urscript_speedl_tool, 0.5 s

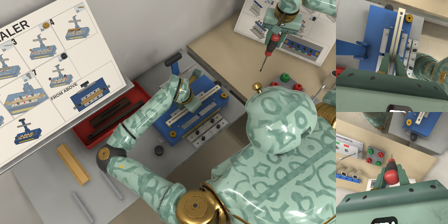R 366 810 731, 0 100 0, -95 0 30, 29. L 101 990 590, 34 90 28, 64 0 -77, 17. Base. Camera 1096, 1 87 49, 100 -1 0

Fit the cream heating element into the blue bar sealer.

speedl(in_tool([0.000, 0.000, 0.000, 0.00, 0.00, 0.00]), a=5) # right
rq_move(254) # right
speedl(in_tool([-0.018, 0.002, 0.042, 0.02, 0.02, -0.01]), a=5) # left
rq_move(255) # left
set_base([0.000, 0.000, 0.000])
